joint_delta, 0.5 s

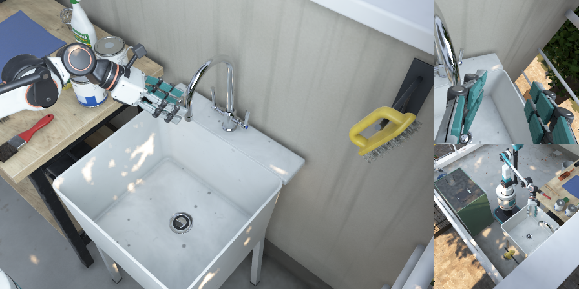R joints 6 2 100 -38 52 41, 667 -191 1221, 56 -55 -62, -61 -78 14, 62. Torso joints 20. Camera 184 -742 1993, 47 40 -79, 65 -76 0

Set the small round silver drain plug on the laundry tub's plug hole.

R424533546595551457500
